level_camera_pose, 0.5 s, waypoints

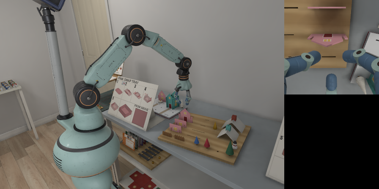R 211 549 1165, 1 100 1, -38 -1 93, 39, tips 0 -27 146, 24 13 146, -24 14 146. Base. Camera 701, -4 38 93, 99 10 0
R553637541501600501462499593039t500500500i500500500m500500500 B500500500

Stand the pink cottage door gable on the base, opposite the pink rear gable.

R552642537500600500462500592040
